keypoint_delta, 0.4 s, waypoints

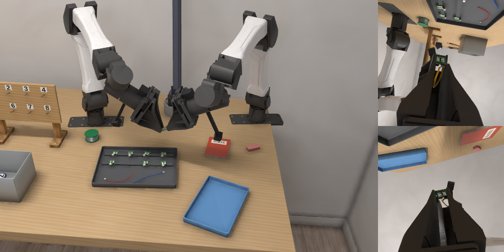R -69 665 963, 85 51 -15, 19 -4 98, 17. L -32 654 954, -87 46 19, -21 2 -98, 16. Camera 1646, 2 56 83, 100 -3 0

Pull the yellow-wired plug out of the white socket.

R499501501501502505499502496 L497501502503504497502504498
